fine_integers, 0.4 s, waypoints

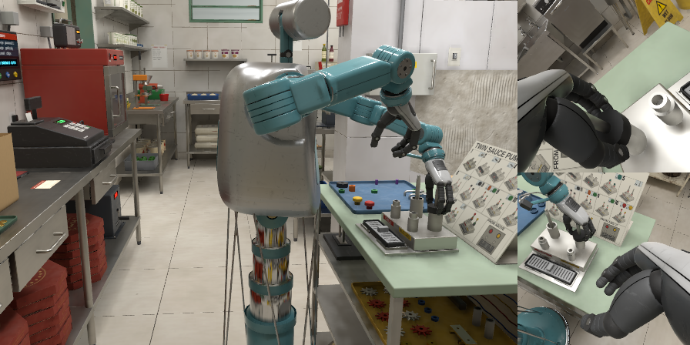R 258 -323 334, -35 43 -83, 94 13 -33, 40, tips 15 19 125, 21 74 125, 4 74 125. L 474 -123 119, 1 -1 -100, -17 99 -1, 44, tips 16 -15 124, 24 -74 126, 7 -74 125. Base. Camera -53 -1414 529, 1 97 -23, 100 -1 0
25816,-32310,33416,-17606,-18498,-1000,4024,1516,1900,12461,2111,7444,12514,417,7403,12488,47381,-12255,11870,-2700,31178,-198,4397,1611,-1478,12436,2409,-7359,12561,679,-7391,12537,0,0,0

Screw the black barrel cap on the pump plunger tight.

25850,-32285,33425,-17607,-18499,-998,4015,1531,1908,12463,2105,7387,12516,413,7361,12419,47516,-12098,11919,5439,30789,-257,4781,1603,-1279,12413,2359,-7613,12566,659,-7663,12549,7,-4,0
